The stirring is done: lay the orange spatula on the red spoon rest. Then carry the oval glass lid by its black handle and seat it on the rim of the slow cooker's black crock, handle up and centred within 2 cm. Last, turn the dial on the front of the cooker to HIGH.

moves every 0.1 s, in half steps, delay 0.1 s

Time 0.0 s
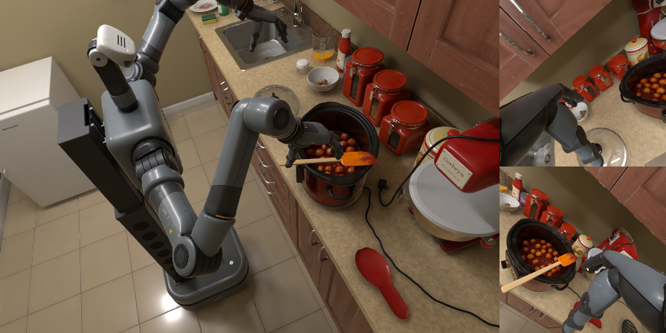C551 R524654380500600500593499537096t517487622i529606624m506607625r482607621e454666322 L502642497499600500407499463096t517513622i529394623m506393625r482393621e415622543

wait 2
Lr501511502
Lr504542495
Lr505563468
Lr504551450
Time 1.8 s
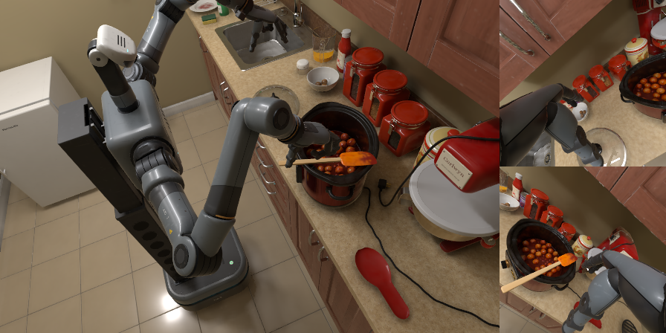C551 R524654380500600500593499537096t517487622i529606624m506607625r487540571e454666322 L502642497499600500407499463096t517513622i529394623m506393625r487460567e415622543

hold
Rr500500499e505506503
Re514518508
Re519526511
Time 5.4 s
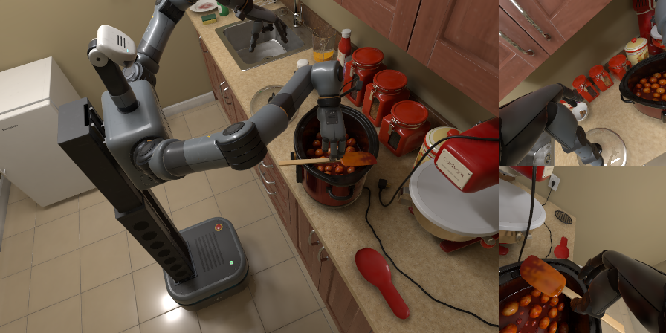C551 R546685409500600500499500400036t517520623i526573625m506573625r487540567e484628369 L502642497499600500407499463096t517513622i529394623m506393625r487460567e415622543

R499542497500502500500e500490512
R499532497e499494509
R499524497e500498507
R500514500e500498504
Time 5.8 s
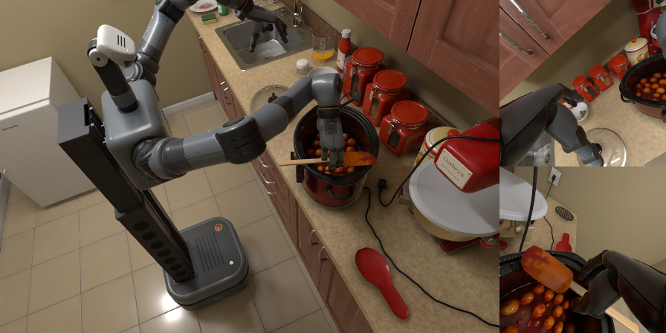C551 R546693409500600500498500400036t517520623i526573625m506573625r487540567e484626371 L502642497499600500407499463096t517513622i529394623m506393625r487460567e415622543

R499504502
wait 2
Rt500503500i500497500m500497500
Rt500505500i499494500m500495500
Rm500495500
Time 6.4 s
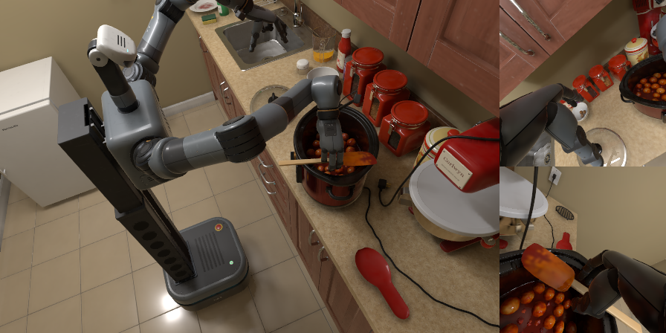C551 R546694409500600500498500400035t517521623i526572625m506572625r487540567e484625372 L502642497499600500407499463096t517513622i529394623m506393625r487460567e415622543

Rt500504500i499494500m500495500
Rt500504500i499494500m500495500
Ri499494500m500495500
Rt500504500i499494500m500495500
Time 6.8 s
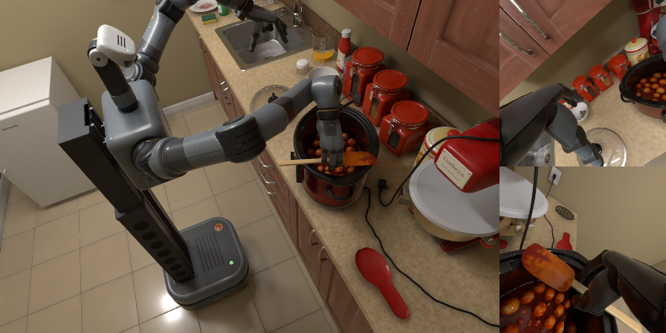C551 R546694409500600500498500400023t517526623i525565625m506566625r487540567e484625372 L502642497499600500407499463096t517513622i529394623m506393625r487460567e415622543

Rt500504500i499494500m500495500
Rt500504500i499494500m500495500
Rt500502500i500498499m500495500
Ri500497499m500499500
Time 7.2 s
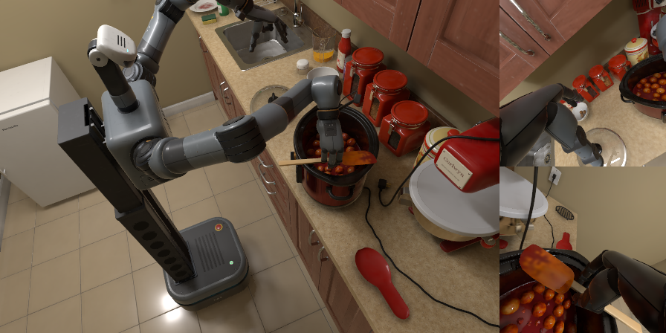C551 R546694409500600500498500400013t517530624i525559626m506560625r487540567e484625372 L502642497499600500407499463096t517513622i529394623m506393625r487460567e415622543

Rt500508498i500495498m500498498r500500498
R500500500t501513496i499493498m500496497r500500497
Rt501514496i499492497m500494497
R500494500t502514496i499491497r500500497
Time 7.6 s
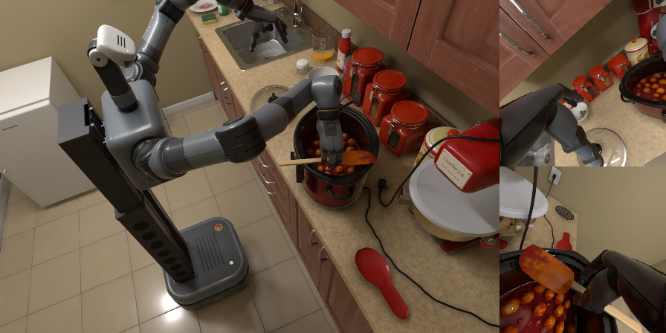C551 R546694409500600500498500400011t517530624i524558625m506559624r487540565e484626372 L502642497499600500407499463096t517513622i529394623m506393625r487460567e415622543

R501468494500498500500r500500497
R501442482500492500500r500500497
R506448448500476500500r500500497
R514470412500462500500
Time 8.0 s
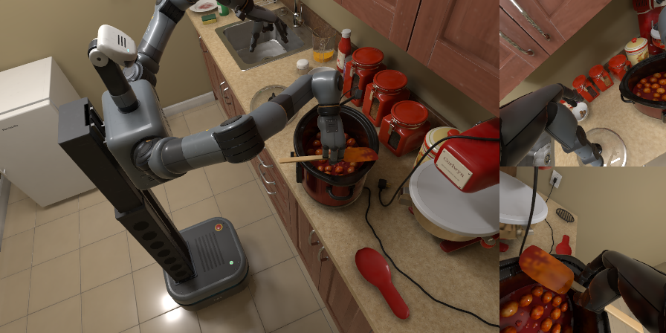C551 R546688407500600500501500400011t517531623i524557625m506559624r487540562e483624369 L502642497499600500407499463096t517513622i529394623m506393625r487460567e415622543

R516490393500454500500r500501497
R518502389500452500500e447514402
R520508390500452500500e441522408
R518508394500452500500r500501498e438530413
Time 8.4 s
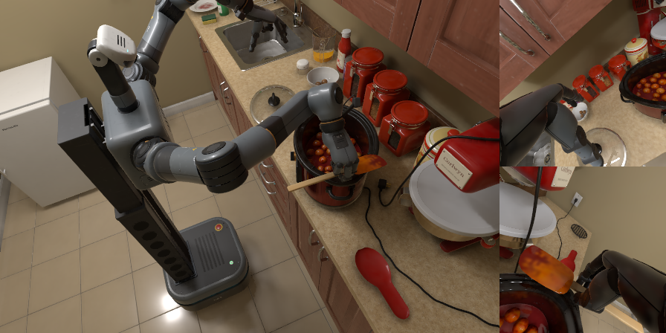C551 R550684385500600500533500406011t517531623i524557625m506559624r487541558e473625349 L502642496499600500407499463096t517513622i529394623m506393625r487460567e415622543

R517506395500452500500
R516506393501452498500
R518510389501452498500
R519512392500452500500
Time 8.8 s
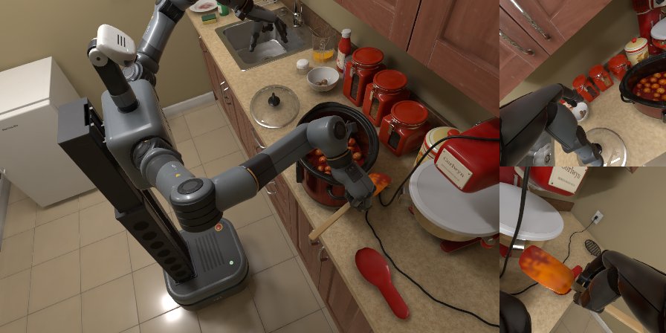C551 R554686362500600500565500424011t517531623i524557625m506559624r487542556e459633332 L502642497499600500407499463096t517513622i529394623m506393625r487460567e415622543

R520520398500452500500
R521532408501452498500
R521554424501452498500
R521576438501452498500
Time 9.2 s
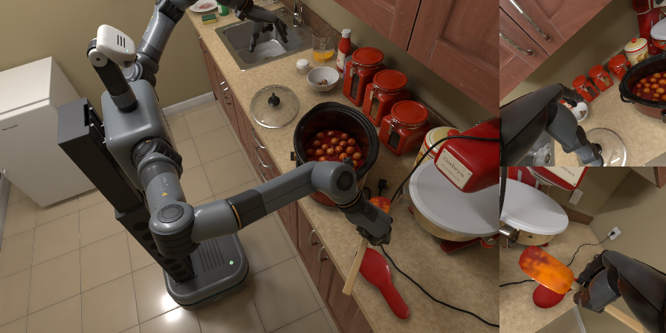C551 R558691339499600500588501453011t517531623i524557625m506559624r487542556e449639324 L502642496499600500407499463096t517513622i529394623m506393625r487460567e415622543

R521596457501456498500
R524604475500460500500
R527596483500460500500
R531580484501460498500e556510527
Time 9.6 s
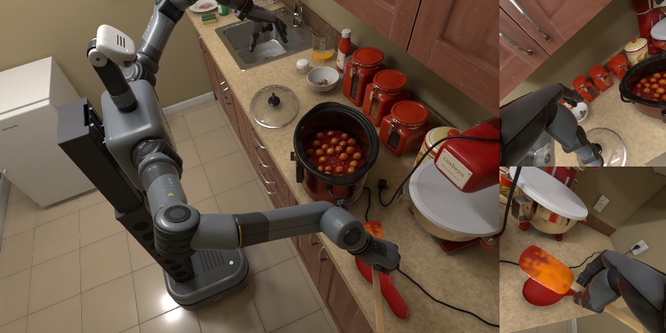C551 R563711329499600500599501485011t517531623i524557625m506559624r487542556e452640325 L502642496500600500407499463096t517513622i529394623m506393625r487460567e415622543

R529560483501466498500
R525544485500470500500
R523530488500476500500
R519524493500480500500
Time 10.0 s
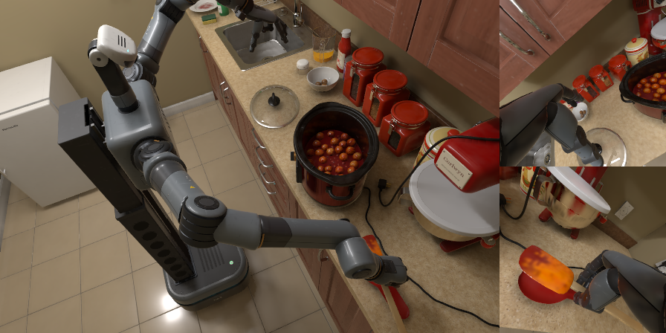C551 R569725325500600500599500512011t517531623i524557625m506559624r487542556e463643331 L502642497499600500407499463096t517513622i529394623m506393625r487460567e415622543

R509512496501488498500
hold
hold
R499498502
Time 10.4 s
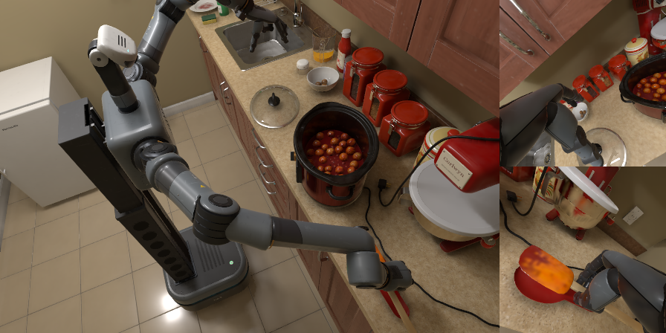C551 R572728324500600500598500521011t517531623i524557625m506559624r487542556e468646334 L502642497499600500407499463096t517513622i529394623m506393625r487460567e415622543

hold
hold
R516516493495492504500
R531532488491484506500
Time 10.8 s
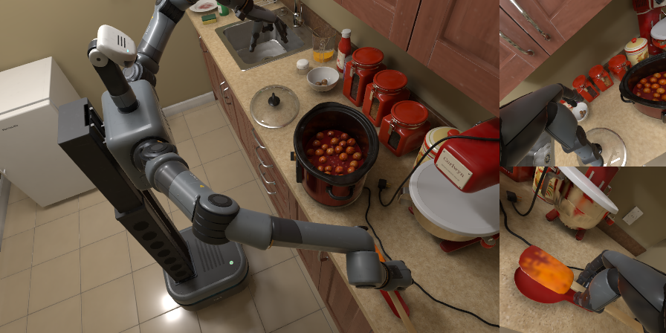C551 R572728324500600500598500522011t517531623i524557625m506559624r487542556e468646334 L502642497499600500407499463096t517513622i529394623m506393625r487460567e415622543

R529538492491484506500
R518534494495490504500
R507526497499494502500
R501518498
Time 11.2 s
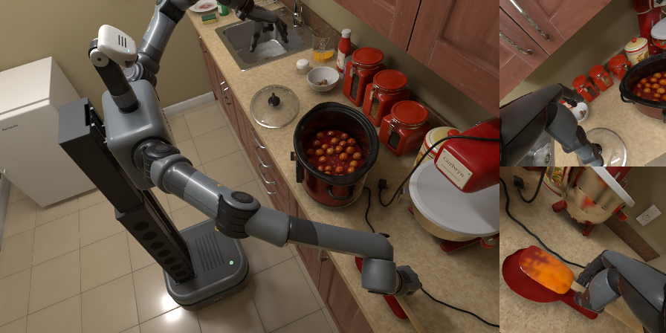C551 R577736322496600495595506532011t517531623i524557625m506559624r487542556e477656341 L502642497499600500407499463096t517513622i529394623m506393625r487460567e415622543

R498508499498500499500
hold
hold
hold
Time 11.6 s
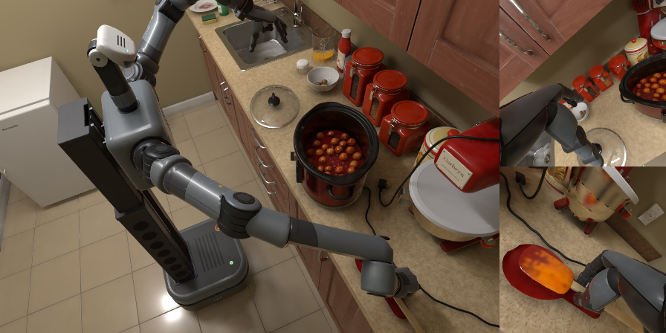C551 R577738322496600494595506532011t517531623i524557625m506559624r487542556e479659343 L502642496499600500407499463096t517513622i529394623m506393625r487460567e415622543

hold
R500498500
R500496500
hold
hold
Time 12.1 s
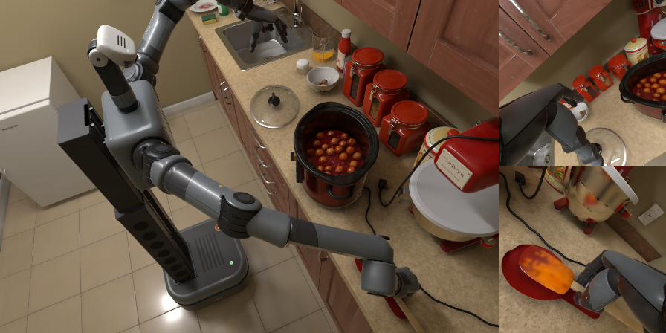C551 R577738322496600494595505532011t517531623i524557625m506559624r487542556e479659343 L502642496499600500407499463096t517513622i529394623m506393625r487460567e415622543

hold
Rt501507498i500496499m500498499 L497530517501504494500t500495502i499505501m500506500
Rt500499500i500499500m500499500 L493562535503508488500t500489502i499511501m500511500
Ri500501500m500501500 L488584554503512483500t500489502i499511501m500512500
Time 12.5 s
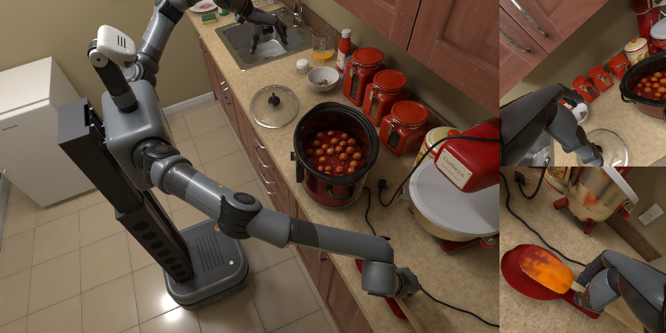C551 R577738322496600494595506532012t517530623i524558625m506559624r487542556e479659343 L502647499502600501406503465096t517510623i529398624m506396625r487460567e413623545

Rt500499500i500502500m500502500 L488596563503514480500t500490500i499512500m500512500
Rt500499500i500502500m500503500 L488602563503514480500t500490500i499512500m500512500
R500494500t500498500i500503500m500503500 L488604558504514479500t500490500i499511500m500512500
R500470500t500493500i501510500m500508500r500499504 L489604557504514479500t500488500i499511500m500512500
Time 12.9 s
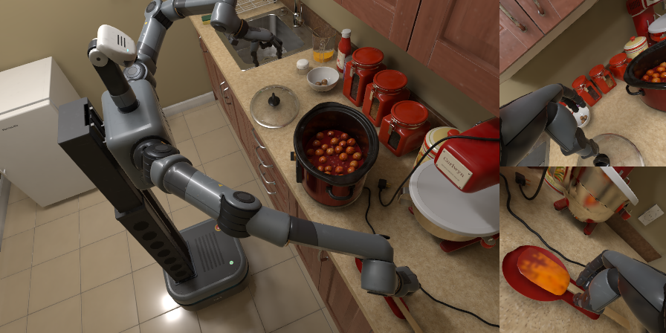C551 R577738322496600494595505532016t517528624i525560625m506562624r487542556e479659343 L500668512517598502405517475067t517496624i527414625m506412625r487460567e398634556

R496440500t500496500i501509499r500498506 L490604559504514479500t500489500i499511500m500512500
R478414494r500499508 L488604563504514479500t500491500i499510500m500511500
R459404487503498499500 L488602563504514479500t500491500i499505500m500505500e447514503
R444408480r500500504 L488596558503512480500t500499500i500502500e461516502
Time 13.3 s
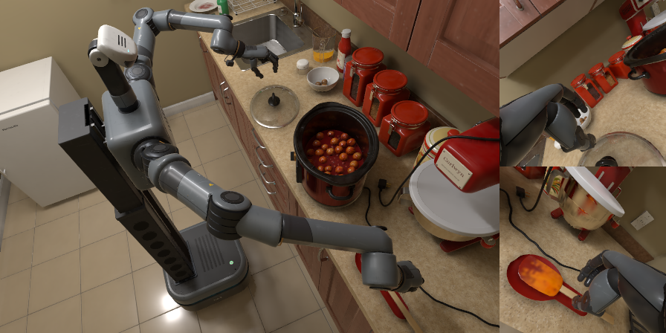C551 R574723321496600494595505532028t516524624i526569624m506569624r487540563e474650338 L498691525533594503407533486041t517484624i526427625m506427625r487460567e381641560

R437422476503498499500 L490588550501512482500t501489498i499508499m500507498r500500498e472522504
R440434475503498499500 L494578545503510483500t500498500i500501500m500501500r500500499e485520502
R448440478 L495566539504508486500t500491498i500504499m500504499
R457448483502498501500 L495556532502506489500t499502500i500497500m500497501r500500501
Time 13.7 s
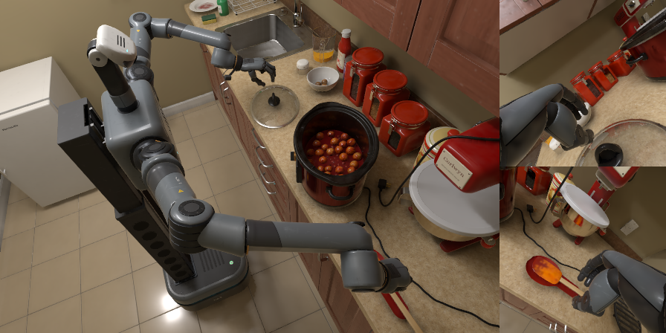C551 R561706316498600496594503533029t516524624i526569624m506569624r487540566e457641327 L496710536546589502411546495030t517477623i526431625m506430624r487460566e375645560

R463456487 L496542526501506491500
R470464489 L498524515
R477474491503500499500
R488486493
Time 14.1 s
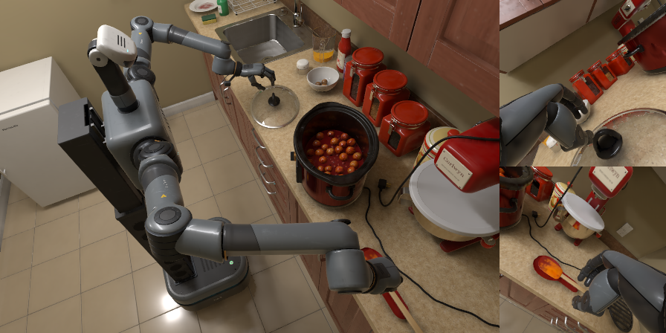C551 R553697313498600496594503534029t516524624i526569624m506569624r487540566e447639323 L495718541550587500413550499033t517478623i526429624m506428625r487460567e374649561

hold
hold
hold
hold
